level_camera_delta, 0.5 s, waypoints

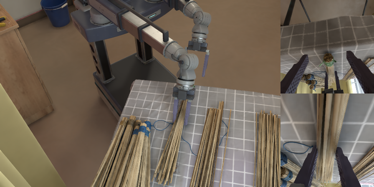R 67 931 711, -17 84 -51, 94 0 -33, 35. L 150 910 962, -22 75 -62, 95 0 -33, 80. Camera 951, -7 73 68, 99 10 0

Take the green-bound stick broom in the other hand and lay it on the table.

R500506500500500500491 L500506501
